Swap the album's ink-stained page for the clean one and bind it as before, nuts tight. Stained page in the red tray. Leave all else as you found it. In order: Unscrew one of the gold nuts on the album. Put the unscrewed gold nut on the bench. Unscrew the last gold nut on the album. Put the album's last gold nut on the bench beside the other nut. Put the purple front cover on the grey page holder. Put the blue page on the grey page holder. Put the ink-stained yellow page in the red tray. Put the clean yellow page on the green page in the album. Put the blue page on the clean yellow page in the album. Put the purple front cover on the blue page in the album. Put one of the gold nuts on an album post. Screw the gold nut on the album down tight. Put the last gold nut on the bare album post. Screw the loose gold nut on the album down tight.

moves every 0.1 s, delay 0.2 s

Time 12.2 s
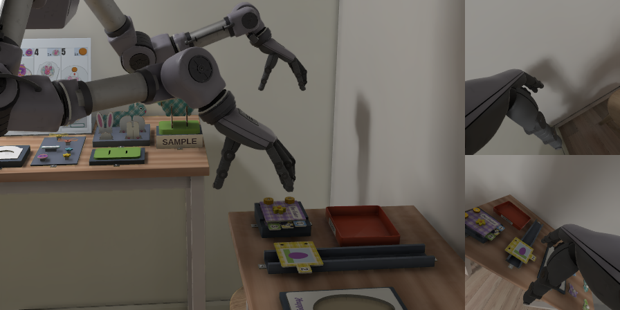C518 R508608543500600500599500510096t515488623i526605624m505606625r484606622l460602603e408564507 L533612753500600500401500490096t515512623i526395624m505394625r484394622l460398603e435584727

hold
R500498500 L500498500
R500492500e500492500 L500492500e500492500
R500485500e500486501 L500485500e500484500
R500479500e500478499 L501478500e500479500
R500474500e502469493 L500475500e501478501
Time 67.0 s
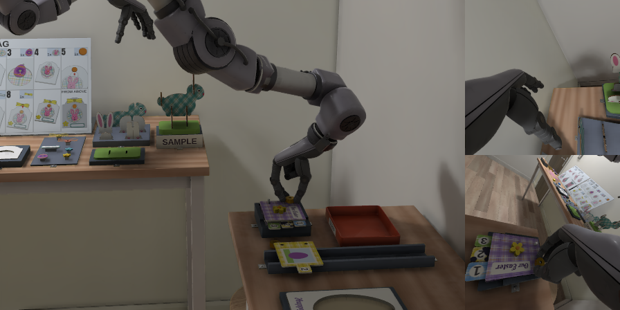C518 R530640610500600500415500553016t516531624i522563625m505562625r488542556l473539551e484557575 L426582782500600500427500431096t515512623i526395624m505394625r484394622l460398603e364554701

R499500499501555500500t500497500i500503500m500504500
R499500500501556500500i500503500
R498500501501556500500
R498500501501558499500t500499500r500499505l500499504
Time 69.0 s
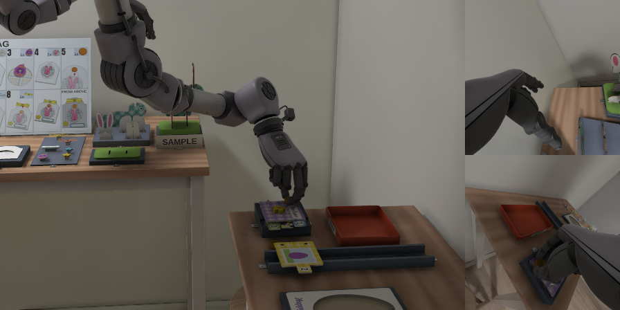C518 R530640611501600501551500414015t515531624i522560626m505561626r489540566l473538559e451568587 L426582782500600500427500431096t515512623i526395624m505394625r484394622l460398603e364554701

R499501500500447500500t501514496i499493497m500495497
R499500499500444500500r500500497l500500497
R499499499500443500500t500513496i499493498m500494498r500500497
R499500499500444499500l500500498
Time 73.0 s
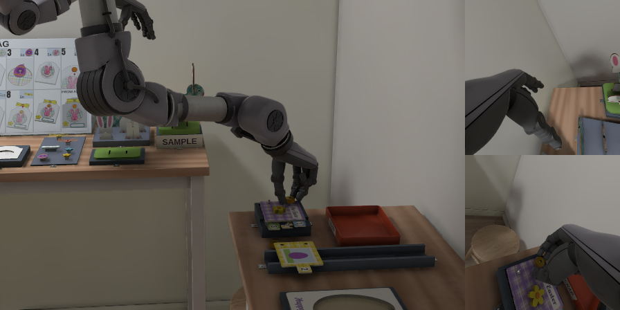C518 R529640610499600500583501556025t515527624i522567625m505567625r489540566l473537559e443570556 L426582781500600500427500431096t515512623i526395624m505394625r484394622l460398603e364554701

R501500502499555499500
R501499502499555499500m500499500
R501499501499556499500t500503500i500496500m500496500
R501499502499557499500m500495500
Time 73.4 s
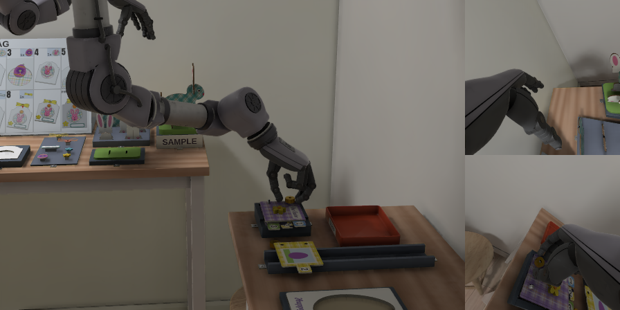C518 R529640610499600501598501482025t515527624i522567625m505567625r489540566l473537559e440571571 L426582782500600500427500431096t515512623i526395624m505394625r484394622l460398603e364554701

R501499502499550500500t500503500i500495500m500495500
R501499501499539500500t500503500i500495500m500495500
R501499500499516500500i500495500
R500499500499488500500t500503501m500499500
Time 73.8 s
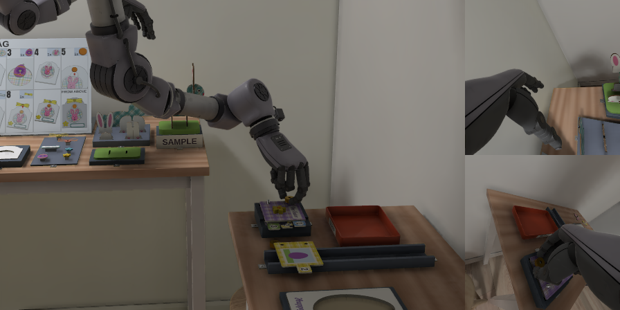C518 R529640610500600501559501419018t515530624i522563625m505562625r489540566l473537559e451568587 L426582782500600500427500431096t515512623i526395624m505394625r484394622l460398603e364554701

R498501499499466501500t500503499i500499499m500498498
R499501499500452500500t501508498i500497499m500496498r500500497l500500498
R499501499500445500500t501512496i500494498m500493497
R499500499500444500500t501512496r500500497l500500497
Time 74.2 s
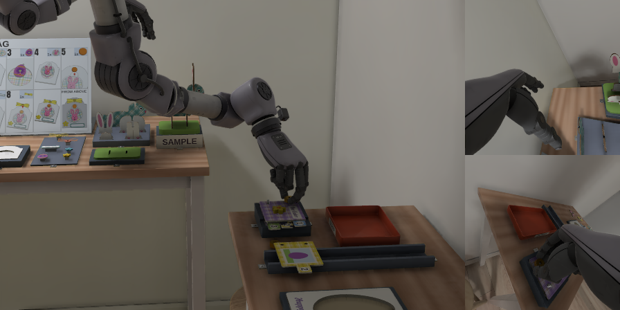C518 R529640611500600500577500436015t515531624i522561625m505560625r489540566l473537559e444570579 L426582782500600500427500431096t515512623i526395624m505394625r484394622l460398603e364554701

R499500499500444500500t500513496i499492498m500493498r500500497
R499500498501445500500l500500498
R500500498501447500500i499492497r500500497l500500498
R500500498501449500500r500501497l500500498
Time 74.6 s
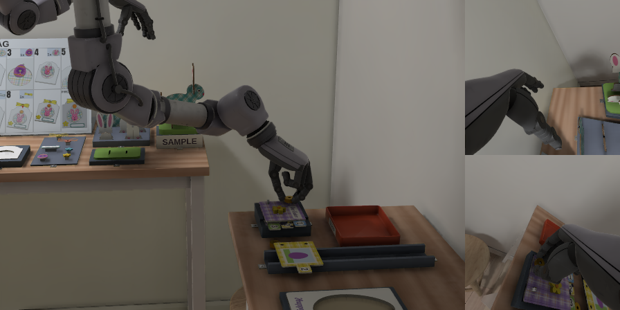C518 R529640610499600499599501511013t516532624i522561626m505559625r489540562l473537556e440571562 L426582782500600500427500431096t515512623i526395624m505394625r484394622l460398603e364554701

R500500498501450500500
R500500498500449500500r500501497l500501498
R500500498500448500500
R500500498500447501500
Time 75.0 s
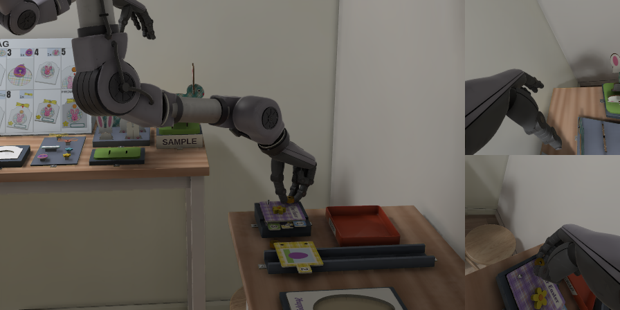C518 R529640610500600499564500577012t515532624i522560625m505559625r488541558l473537554e451568549 L426582782500600500427500431096t515512623i526395624m505394625r484394622l460398603e364554701

R501500498500444502500r500501499l500501498
R501500498500444502500
R502499499501443501500
R502500499500443501500
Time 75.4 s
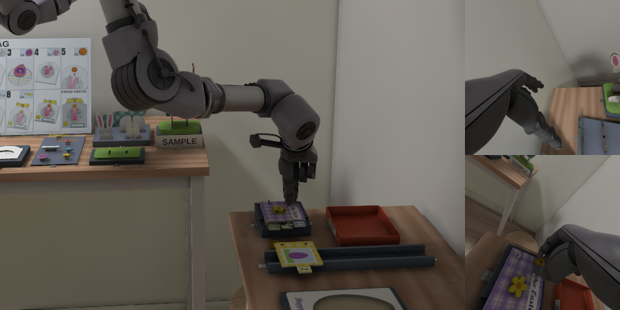C518 R529640610501600499491501600012t515533624i522560625m505559625r488542556l473539552e470563553 L426582782500600500427500431096t515512623i526395624m505394625r484394622l460398603e364554701

R501500499499446501500t500508498i500494499m500495498l500501500
R501499500499454501500t500502500i500498500m500499500
R501499500500466501500t500499500i500500499m500501500l500499500
R501499500499481501500i500500499l500499500
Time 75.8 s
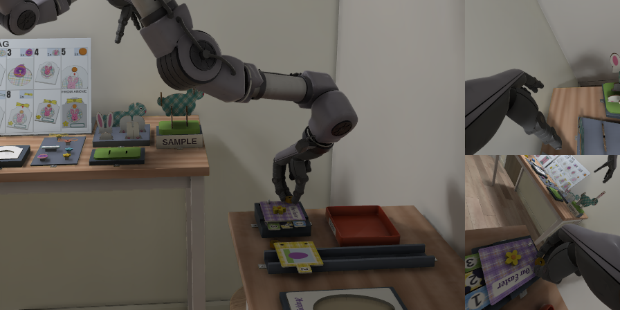C518 R530640610501600500422501562013t515532624i522561625m505559626r488542556l472540551e484557574 L426582782500600500427500431096t515512623i526395624m505394625r484394622l460398603e364554701

Rt500499500i500501500m500501500
Rt500499500m500501500
Rt500497500i500503500m500503500
Rt500497500i500503500m500504500
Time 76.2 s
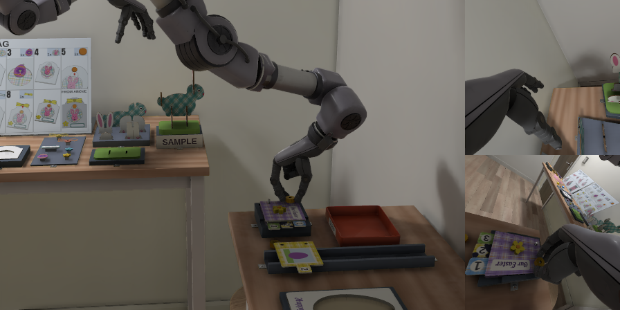C518 R530640610500600500409500543017t515531624i522563625m505561626r488542556l473539551e487554581 L426582782500600500427500431096t515512623i526395624m505394625r484394622l460398603e364554701

Rt500498500
Rm500504500r500499503l500499503
R499500500500509500500t500499500r500498506l500499505
R499500500500522500500r500498507
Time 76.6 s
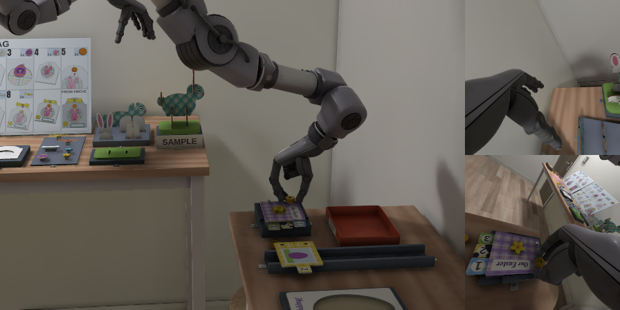C518 R530640610500600500410500543023t515528624i522566626m505565626r488542556l473539551e487554581 L426582782500600500427500431096t515512623i526395624m505394625r484394622l460398603e364554701

R499501498500537500500i500501500r500499506l500500505
R500500498501549500500r500500504
R499500499501555500500l500500503
R498500500501556500500
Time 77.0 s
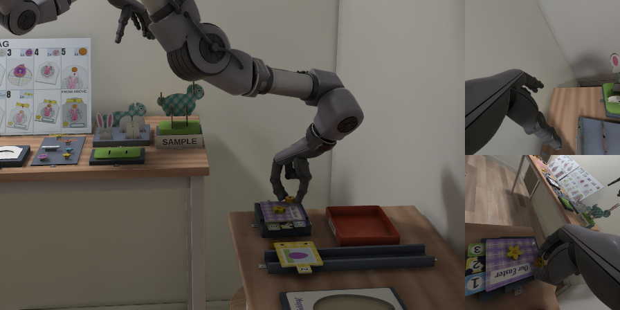C518 R530640610500600499433501574025t515527624i522567626m505568626r489540564l473538557e479560564 L426582782500600500427500431096t515512623i526395624m505394625r484394622l460398603e364554701

R498500501501557499500r500500501
R498500501501557499500
R498500502502556499500
R499499502501553499500
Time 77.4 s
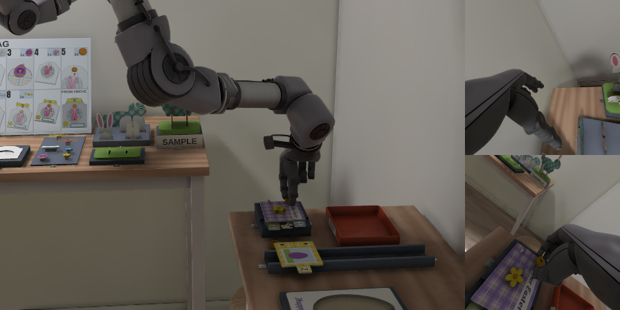C518 R529640609500600498510502599025t515527624i522567626m505568626r489540566l473538559e461565548 L426582781500600500427500431096t515512623i526395624m505394625r484394622l460398603e364554701

R500499501500550499500
R500499502500549498500
R500500502500549498500
R499500502500552499500
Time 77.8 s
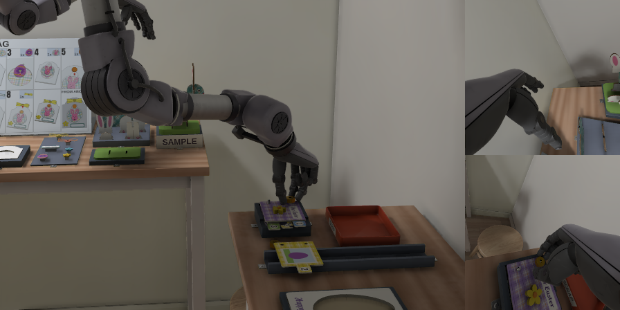C518 R529640609499600500576501565025t515527624i522567626m505568626r489540566l473538559e444569554 L426582782500600500427500431096t515512623i526395624m505394625r484394622l460398603e364554701

R500500502499555499500
R501500502499555499500
R501500502499556499500t500501501i500497500m500497500
R501499501499556499500t500504501i499494500m500494500
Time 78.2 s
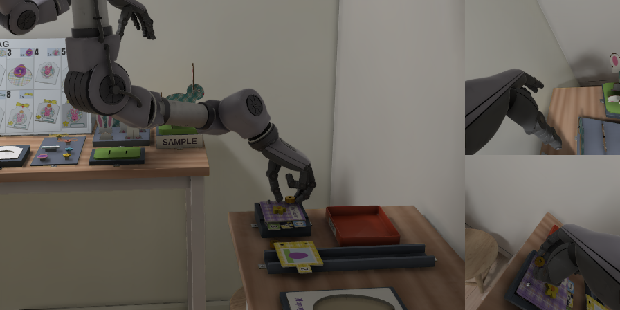C518 R529640610499600500600501493025t515527624i522567626m505568626r489540566l473538559e440571569 L426582782500600500427500431096t515512623i526395624m505394625r484394622l460398603e364554701

R501499502499556499500t500504500m500494499
R502499501499547500500t500506500i499494500m500494500
R501499500499530500500t500503499i500498499m500498499
R500499500499504500500t501508497i500496498m500496498r500500499l500500499
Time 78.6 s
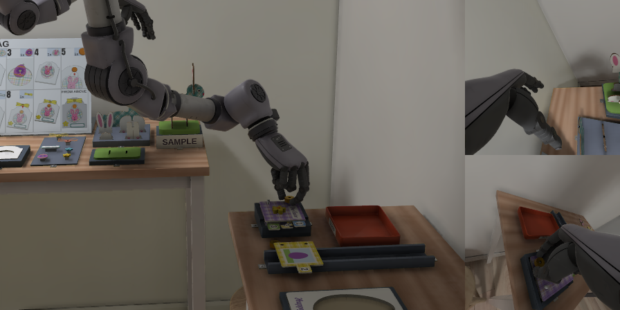C518 R529640611501600501565500424017t515530625i522562626m505562626r489540566l473538559e449568586 L426582782500600500427500431096t515512623i526395624m505394625r484394622l460398603e364554701

R499500500499479501500t501513496i500495498m500494497r500500497l500500497
R498501499499459501500t501514495i499493498
R499500499500448500500t501513496r500500497
R499499498500444500500m500494497r500500497l500500498
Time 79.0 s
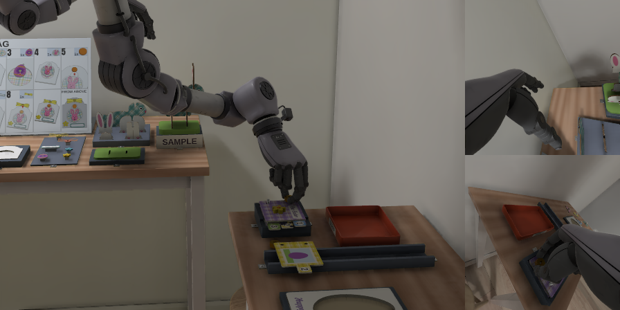C518 R529640611500600500568500427013t515533624i522561625m505561625r489540564l473538557e446570582 L426582782500600500427500431096t515512623i526395624m505394625r484394622l460398603e364554701

R499499498500444500500l500500498
R499500498501444499500r500500497l500500498
R500500498501445499500l500501498
R500499497500448500500m500494498r500501497l500501498
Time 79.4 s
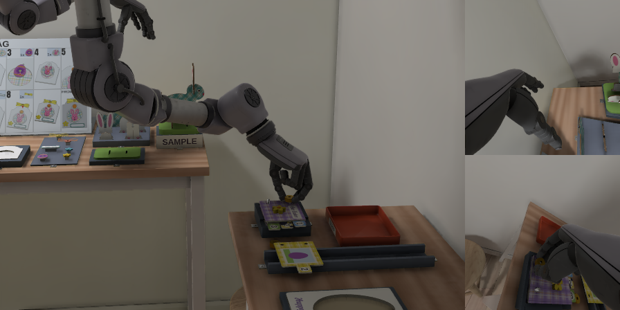C518 R529640610499600499600501500013t516533624i522561625m505560625r489540561l473538555e439571564 L426582782500600500427500431096t515512623i526395624m505394625r484394622l460398603e364554701

R500499497500450500500
R500500498501450500500r500501498l500501498
R501500498501449501500
R501499498500448501500
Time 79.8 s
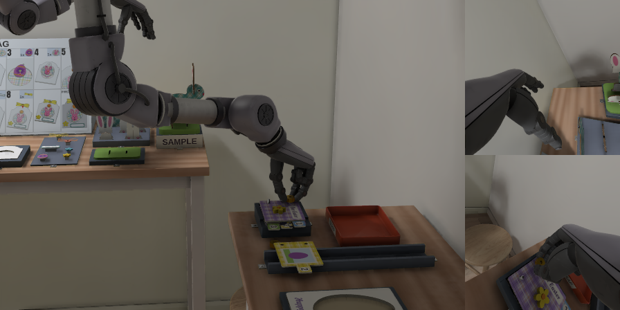C518 R529640610501600499572500569013t516533624i522561625m505561625r488541558l473539553e448568550 L426582782500600500427500431096t515512623i526395624m505394625r484394622l460398603e364554701

R501499498500445501500i499492497r500501499l500501499
R502499499500444501500
R502498499501444501500
R502498499501442501500
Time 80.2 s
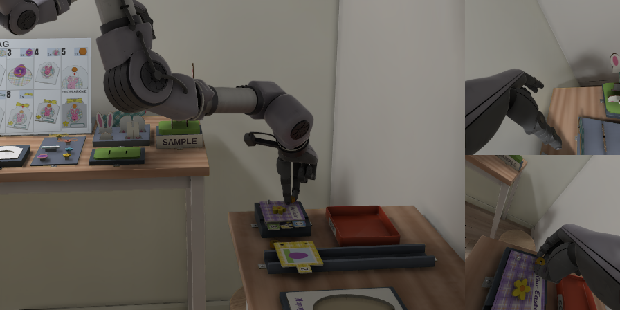C518 R529640610501600499503501600012t516534624i522561625m505561625r488542556l472540551e467564550 L426582782500600500427500431096t515512623i526395624m505394625r484394622l460398603e364554701

R502498499500442501500
R502498500499449501500
R501498500499458501500t500511497m500493497r500501500
R501498500499472501500
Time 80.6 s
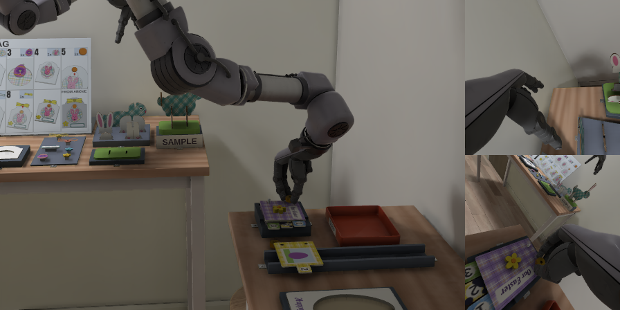C518 R529640609501600500429501570012t516534624i522561625m505561625r488542556l472540551e483558571 L426582782500600500427500431096t515512623i526395624m505394625r484394622l460398603e364554701

R500498500499487501500
hold
hold
hold
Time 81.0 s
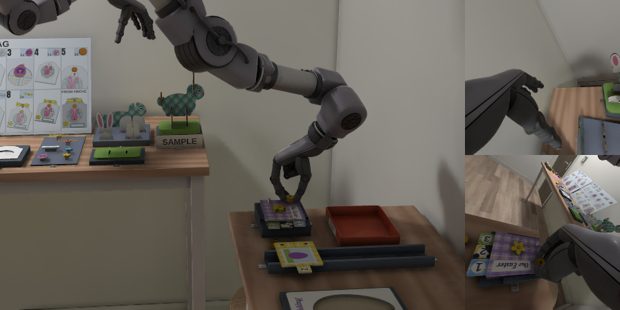C518 R530639609500600500410500543013t515533624i522560625m505560625r488543556l472540551e487555580 L426582782500600500427500431096t515512623i526395624m505394625r484394622l460398603e364554701

hold
Rt500506498i500497499m500497499
R501501501500502500500t500501500i500499500m500500501
R501501500500513500500t500499500i500501500m500501500
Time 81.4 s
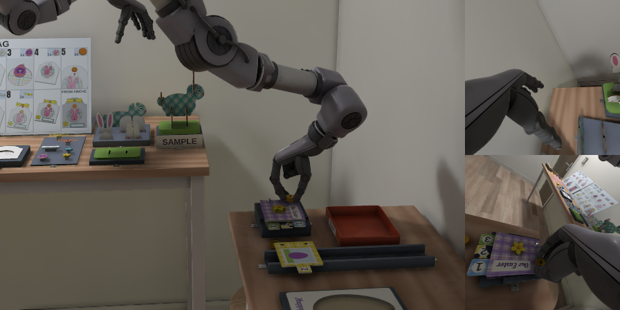C518 R530639609500600500410500543013t515533624i522561625m505561625r488543556l472540551e487554580 L426582782500600500427500431096t515512623i526395624m505394625r484394622l460398603e364554701

R500500500500527499500
R499501498500541499500t500499500i500501500m500501499
R499501499501550500500t500499500i500501500m500501500
R499500499501556500500t500496500i500504500m500504500
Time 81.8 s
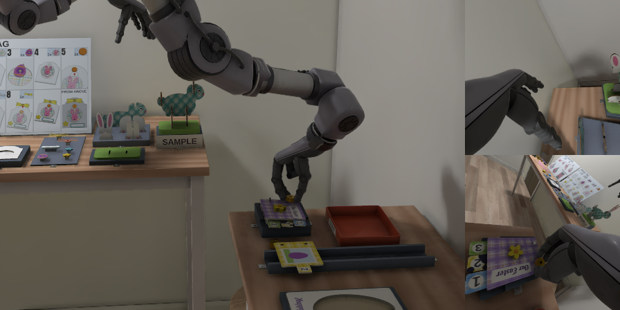C518 R530640610501600499430501572017t515531624i522563625m505563625r488543556l472540551e481559568 L426582782500600500427500431096t515512623i526395624m505394625r484394622l460398603e364554701

R498500499501556500500
R498500500501557500500m500502500
R498500501501556499500m500501500r500499501l500500501
R499500501501554499500r500498504l500499504
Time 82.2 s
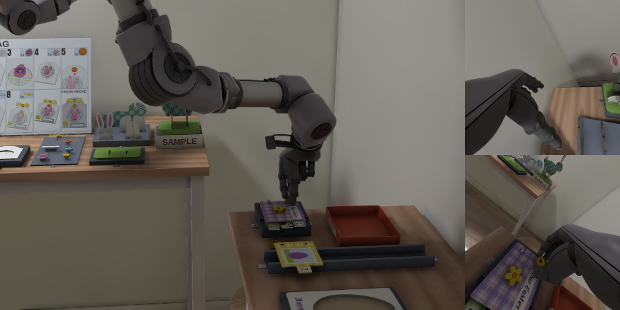C518 R529640609499600499506501600024t515527624i522566625m505566625r488543556l472540551e465564549 L426582781500600500427500431096t515512623i526395624m505394625r484394622l460398603e364554701

R499500501501552499500r500497507l501497505
R500500501500551498500r500498507l501498506
R499500502500551499500r500499505
R499500502500552499500r500500503l500500503
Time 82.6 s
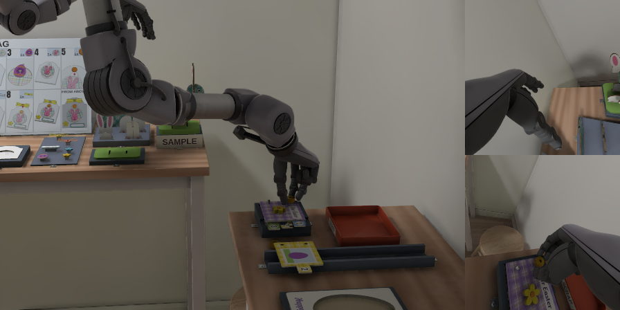C518 R529640609499600500574501567024t515527624i522566625m505567625r489540563l473538556e446569551 L426582781500600500427500431096t515512623i526395624m505394625r484394622l460398603e364554701

R500500502499554499500r500500502
R500501502499555499500
R500500502499555499500l500500501
R501500501499557499500t500503500i500497500m500496500
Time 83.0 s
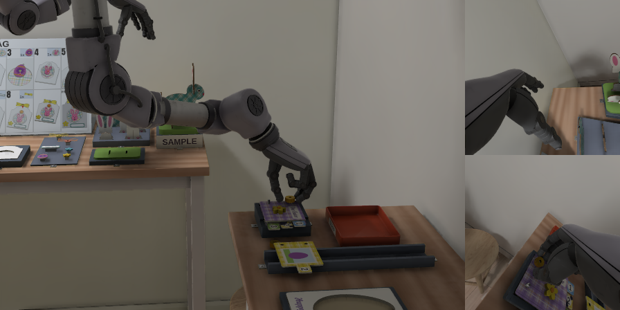C518 R529640610499600501600501496024t515527624i522566625m505567625r489540566l473538559e439571566 L426582782500600500427500431096t515512623i526395624m505394625r484394622l460398603e364554701

R501499501499557500500t500505500i500496500m500495500
R501499501498551500500i500496500m500495500
R501499501498542500500t500504500i500495500m500495500
Rt500499500i500498500m500499500
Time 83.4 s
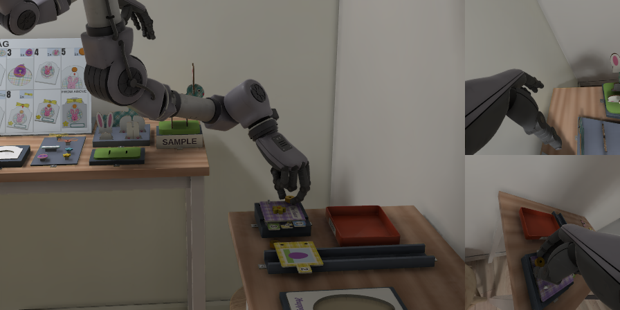C518 R529640610500600501567501426017t515531624i522563625m505562626r489540566l473538560e448569584 L426582782500600500427500431096t515512623i526395624m505394625r484394622l460398603e364554701

R499500500499494500500t501505498m500498498r500500499l500500499
R498500499499469500500t501511496i500497498m500495497r500500497l500500497
R498500499500454501500t501514496i500495498m500493497
R500500498500446500500t500512497i500494498r500500497
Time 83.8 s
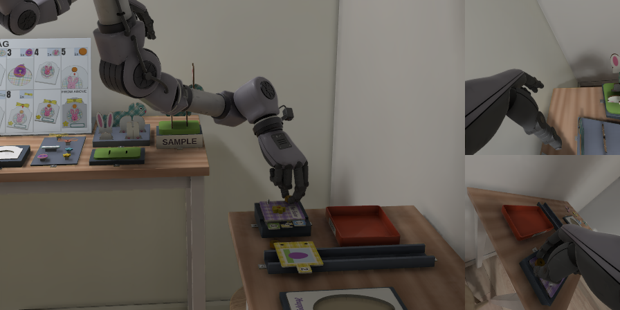C518 R529640611500600500568500426014t515533624i522562625m505561625r489540565l473538558e447569584 L426582782500600500427500431096t515512623i526395624m505394625r484394622l460398603e364554701

R500500498500444500500t500511497r500500497l500500498
R499500498500444500500l500500498
R499499498501444500500r500500497l500500498
R500499498501446500500l500500498
